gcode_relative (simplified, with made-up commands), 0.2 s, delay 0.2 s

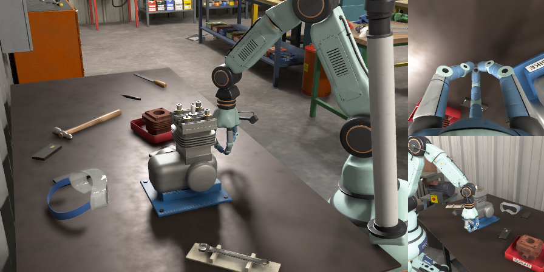R 384 -59 49, 0 0 -100, 42 91 0, 7, tips 0 -12 146, 10 6 146, -10 6 146. Base. Camera -22 1242 711, 32 -86 -41, -94 -34 0

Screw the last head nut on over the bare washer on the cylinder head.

G91 G1 X1.6 Y9.6 Z47.2 A-0.1 B0.1 C13.6 S0.0
M100 (middle) 0.1 -0.8 -1.0
